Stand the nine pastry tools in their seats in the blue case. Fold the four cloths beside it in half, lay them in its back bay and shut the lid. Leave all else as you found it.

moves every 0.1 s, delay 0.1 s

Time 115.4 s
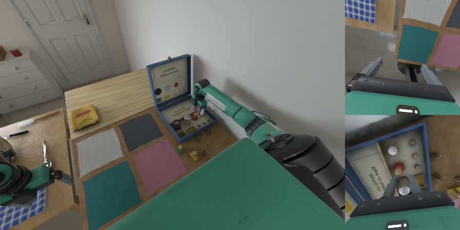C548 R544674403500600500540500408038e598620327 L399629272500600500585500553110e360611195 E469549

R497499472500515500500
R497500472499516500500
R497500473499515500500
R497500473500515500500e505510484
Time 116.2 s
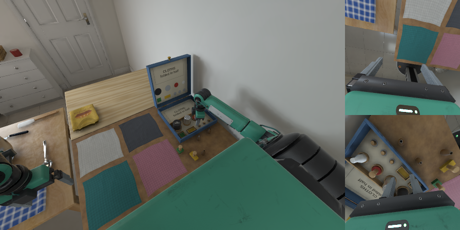C548 R541674380500600500494500400041e605627313 L399629272500600500585500553110e360611196 E469549

R497500473499515500500e507503488
R497500473499515500500e511498491
R497500472500514500500e509500489
R497500472500515500500e505505486
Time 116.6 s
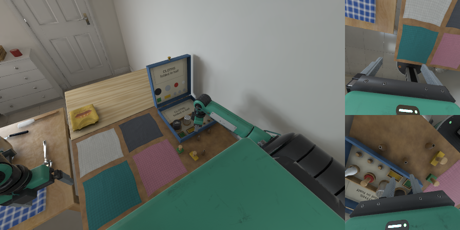C548 R540674370500600500474500403041e608627308 L399629272500600500585500553110e360611196 E469549

R497499473500515500500e506502488
R497499473500515500503e509497492
R497500473500515500500e507499490
R497500473499515500500e506501490
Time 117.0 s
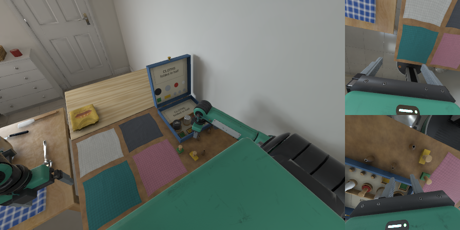C548 R539674358500600500452501412044e612627303 L399629272500600500585500553110e360611196 E469549

R496500473499515501500e505502489
R497500473500515500500e505502489
R497501473500515500500e504503488
R497503474500515500500e504501490
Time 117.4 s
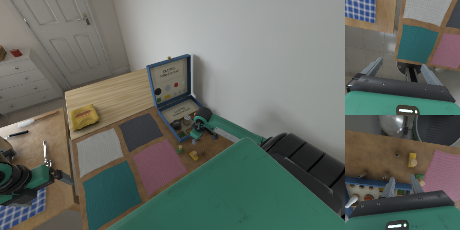C548 R537674347500600500433500425044e615628298 L399629272500600500585500553110e360611196 E469549

R497510476500513500500e505499492
R498516480500511500500e502502490
R498517486500509500500
R499515490500506500500
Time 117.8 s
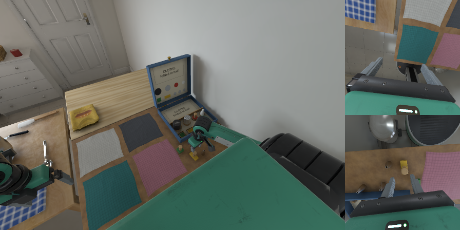C548 R535680337500600500419500441044e616629292 L399629272500600500585500553110e360611196 E469549

R500508495
R500502498
hold
hold
hold
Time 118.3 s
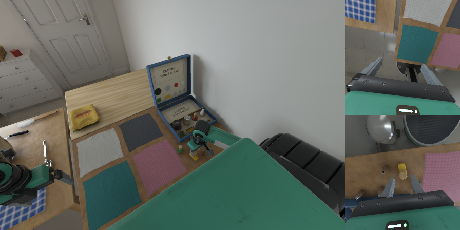C548 R535683335500600500418500442044e616630290 L399629272500600500585500553110e360611196 E469549

hold
R500503499
R500507499500500500497
R501511498
R501514498
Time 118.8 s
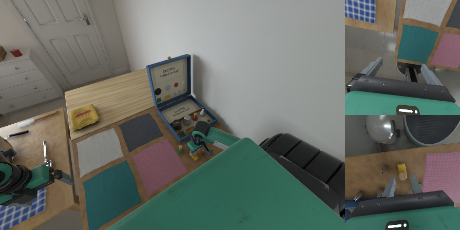C548 R535685335500600500418500442041e616630290 L399629272500600500585500553110e360611196 E469549

R500515499
R500513499
R500509499
R500506499
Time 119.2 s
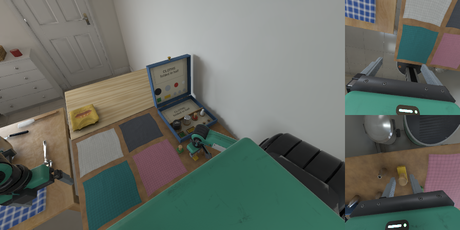C548 R535691335500600500418500442041e615631288 L399629272500600500585500553110e360611196 E469549

hold
hold
hold
R501500499500501500495
hold
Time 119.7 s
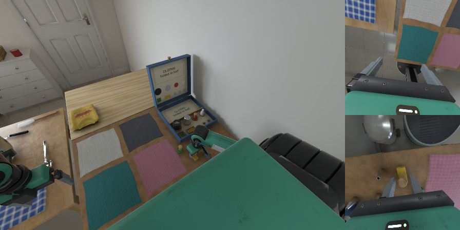C548 R535693335500600500418500443040e615632288 L399629272500600500585500553110e360611196 E469549

R500499499500500500495
hold
R500499500500500500495
hold
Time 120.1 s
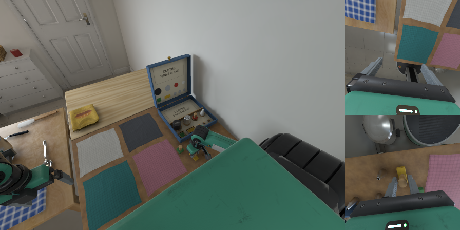C548 R535693335500600500418500443026e615632288 L399629272500600500585500553110e360611196 E469549

R501500499500500500495
hold
R501500499500500500495
hold
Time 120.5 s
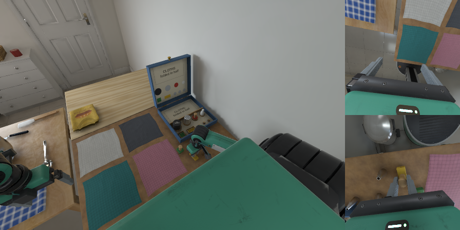C548 R535693335500600500418500443023e615632288 L399629272500600500585500553110e360611196 E469549

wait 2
R500490499
R500479499
R500469499e503495506
R500464500500499500500e502495508
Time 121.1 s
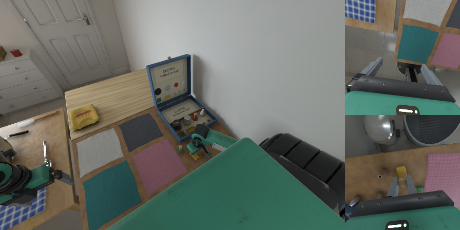C548 R535687335500600500418500443023e616630289 L399629272500600500585500553110e360611196 E469549

R501470503500496500500e502494512
R501479507500492500500e502493514
R500489511500489500500
R500497513500487500500
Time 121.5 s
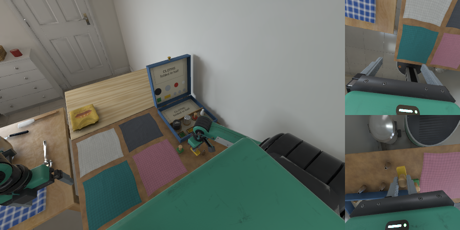C548 R535675337500600500423500436023e617627295 L399629272500600500585500553110e360611196 E469549

R500499513500486500500
R501499513500486500500
R501499513500486501500
R500499514500485501500
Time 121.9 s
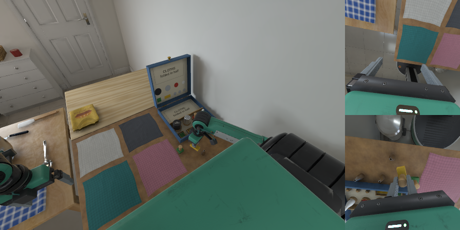C548 R535675343500600500438500421023e617624301 L399629272500600500585500553110e360611196 E469549

R501499514500485500500
R500499513501486500500
R501499513501486500500
R501499514500486500500
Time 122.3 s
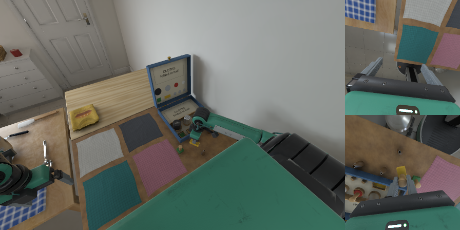C548 R535675350500600500457500410023e617620307 L399629272500600500585500553110e360611196 E469549

R500500514500486500500
R500499514500486500500
R501499513500486500500e496498509
R501498513500486500500e496498508
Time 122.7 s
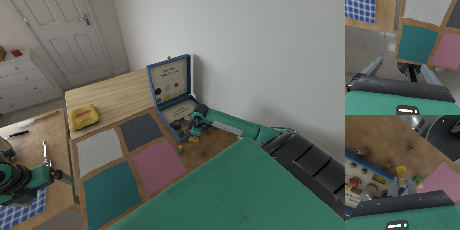C548 R535675356500600500476500403023e616618310 L399629272500600500585500553110e360611196 E469549

R500499513501486500500
R500499514501485500500
R500499514500485501500
R501499513500486500500
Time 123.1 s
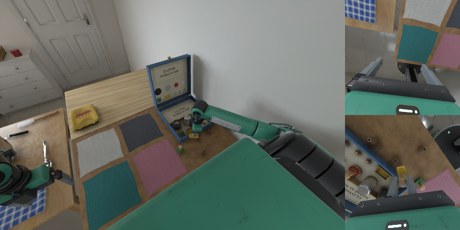C548 R535675363500600500501500400023e615616315 L399629272500600500585500553110e360611196 E469549

R501499513500486500500
R500498514500486500500
R500499513500486500500
R500499513501486500500
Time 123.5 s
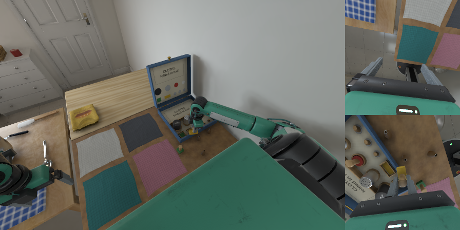C548 R536675369500600500522500403023e613614319 L399629272500600500585500553110e360611196 E469549

R501499513501486500500
R501499514500486500500
R500500515500486500500
R500504516500487500500
